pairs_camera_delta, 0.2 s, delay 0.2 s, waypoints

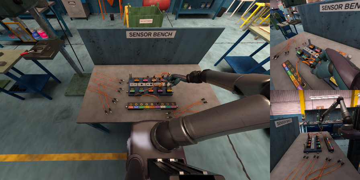R 242 -33 672, -59 66 47, -41 -75 52, 1, tips 14 36 125, 15 60 126, 6 44 65, -10 42 58, -22 41 52. Base. Head 0 57. Camera 763, 0 -54 -84

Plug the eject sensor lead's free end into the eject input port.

position x=+5 y=+106 z=+6 rotation rx=-7.8 ry=-14.3 rz=+5.1 grip=-1 thumb thumb_x=+2 thumb_y=+16 thumb_z=-5 index index_x=+3 index_y=-17 index_z=-6 middle middle_x=+0 middle_y=+1 middle_z=-2 ring ring_x=+0 ring_y=+0 ring_z=+0 little little_x=+0 little_y=+1 little_z=-1 | base forward=+0 left=+0 turn_left=+0.0
